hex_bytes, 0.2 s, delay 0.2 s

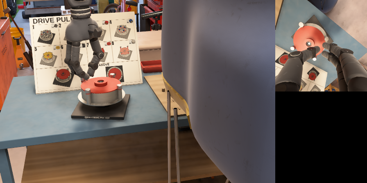R -173 385 1000, 1 100 0, -74 1 -68, 5, tips 0 -15 177, 15 13 178, -15 13 178. Camera 534, -1 42 91, 100 2 0

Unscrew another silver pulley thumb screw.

84780080D800800C10F74800800800800800800800800800
